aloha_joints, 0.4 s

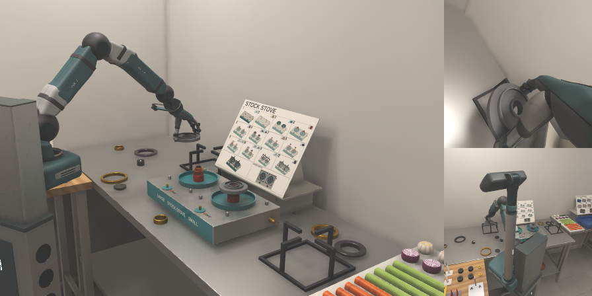R joints 20 35 96 11 -8, 659 -212 167, 0 -9 -100, 97 -24 2, 96, tips 16 -15 121, 22 113 120, 4 111 122. Torso joints 684. Base. Camera -994 -1213 695, 86 43 -29, 45 -89 1
[0.357, 0.605, 1.677, 0.184, -0.147, 1.00, 0.016, -0.015, 0.121, 0.022, 0.113, 0.120, 0.004, 0.111, 0.122, 0.684, 0.000, 0.000, 0.000]

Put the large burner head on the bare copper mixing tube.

[0.505, 0.483, 1.860, 0.125, -0.154, 1.00, 0.015, 0.006, 0.124, 0.020, 0.093, 0.125, 0.004, 0.105, 0.123, 0.684, 0.000, 0.000, 0.000]
